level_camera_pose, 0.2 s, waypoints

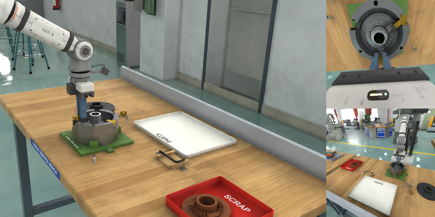R -262 470 1186, -1 100 0, 57 0 -82, 11. Camera 580, 1 35 94, 100 -4 0
R434617546499600500557500418011

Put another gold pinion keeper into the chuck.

R435618546499600500557500418000
